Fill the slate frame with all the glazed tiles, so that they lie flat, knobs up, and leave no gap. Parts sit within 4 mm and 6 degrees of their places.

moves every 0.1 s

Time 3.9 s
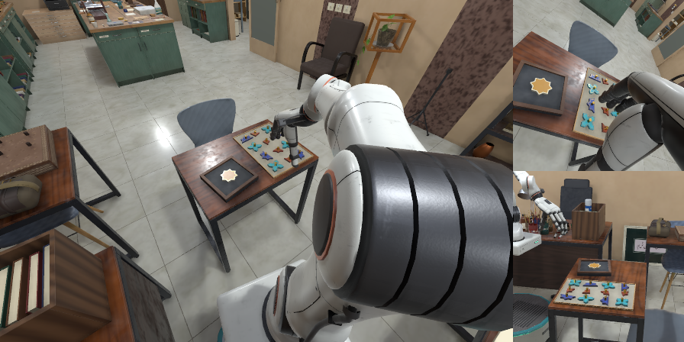C546 R526622396500600500462500592136t521485675i530648677m506649678r482650673l460647646e525532269

hold
B504498500
B515494500
R500500501 B530488500
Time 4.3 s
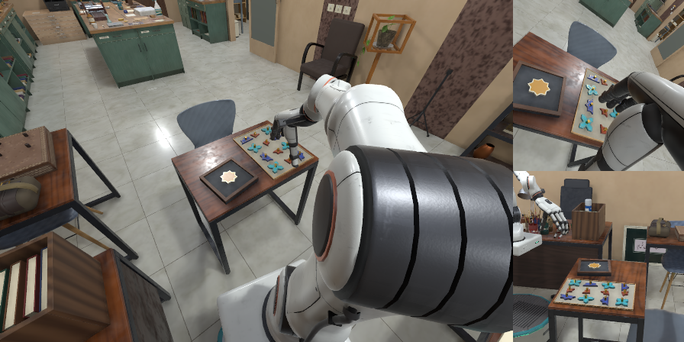C546 R526622397500600501462499592136t521484675i530648677m506649678r482650673l460647646e525532269

B542482500
B549479500
B551479500
B549480500
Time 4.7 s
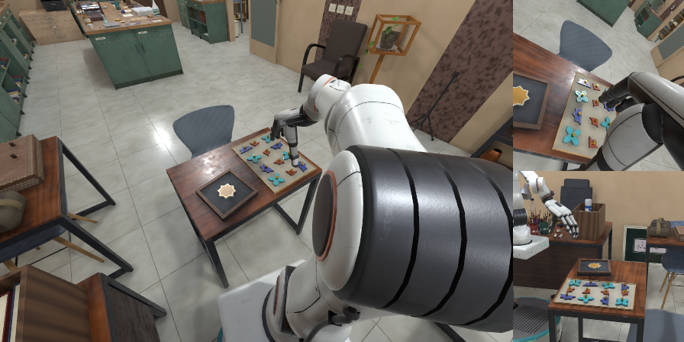C546 R526622396500600500462500592136t521484675i530648677m506649678r482650673l460647646e525532266

B541483500
B530488500
B515494500
hold
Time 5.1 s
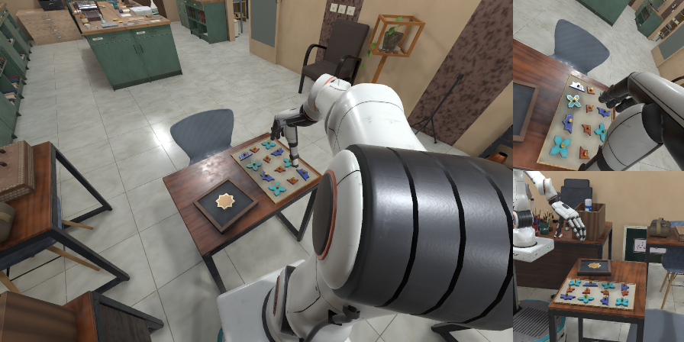C546 R526622396500600499462501592136t521484675i530648677m506649678r482650673l460647646e525532269

hold
hold
hold
hold
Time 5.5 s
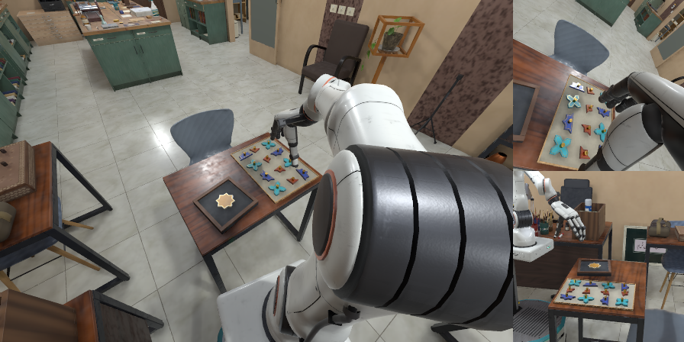C546 R526622396500600500462500592136t521484675i530648677m506649678r482650673l460647646e525532269

hold
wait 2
Ri501500500m501500500r500482502l500495503
Ri503500500m502500500r500445491l503462510
Rm503500500r502414454l509421491
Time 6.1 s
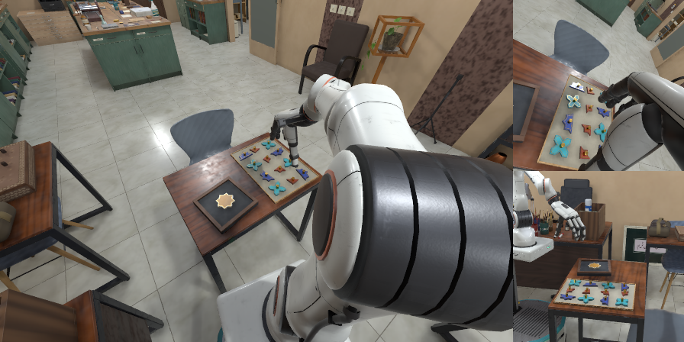C546 R526622396500600500462500592136t521485675i532648677m507649678r482609670l462623655e525532269

Ri503501500r504429429l510416450
Rr503466438l506450434
Rr501494466l501489453
Rr500501489l501501483
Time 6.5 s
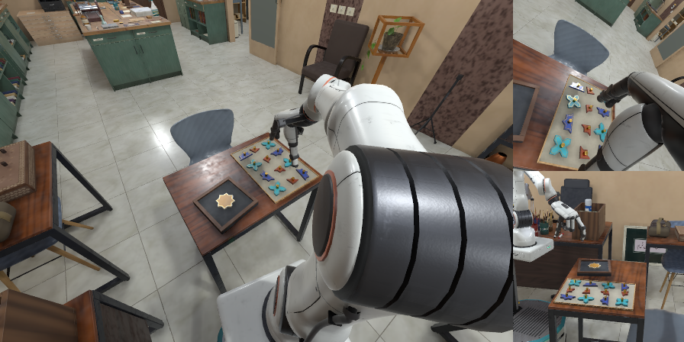C546 R526622396500600500462500593136t521484675i534648677m509649678r486556598l469555590e525532269

Rr500501495l501500497
Rl501500497
Rr500500498
R500499500e500506499
Rl500500498e500510498
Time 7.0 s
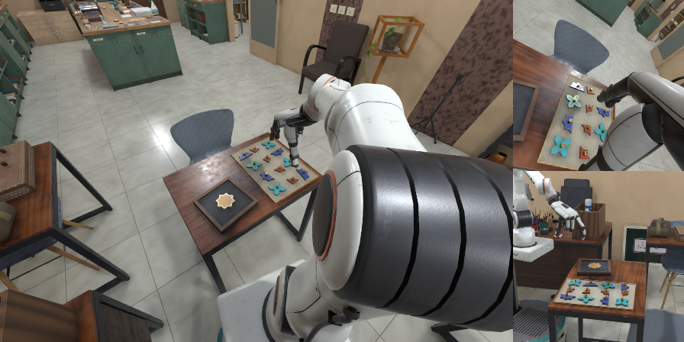C546 R526621396500600500462500592136t521484675i534648677m509649678r486557594l470555587e525532269

Re499512497
Re499512497
R500499499e499514497
Re499516497
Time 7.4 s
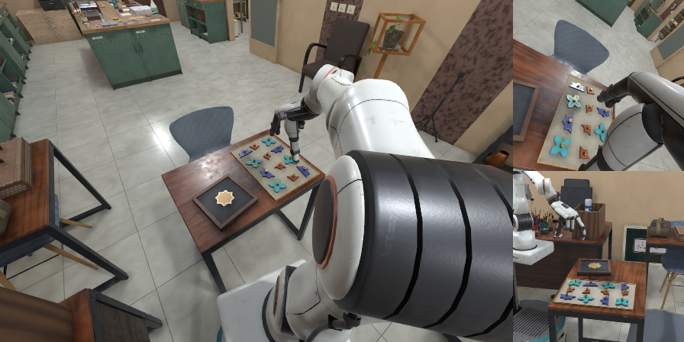C546 R526616396500600500462500592136t521484675i534648677m509649678r486557594l470555585e525532268

Re499518497
Re500520498
Re500521498
Re500521499
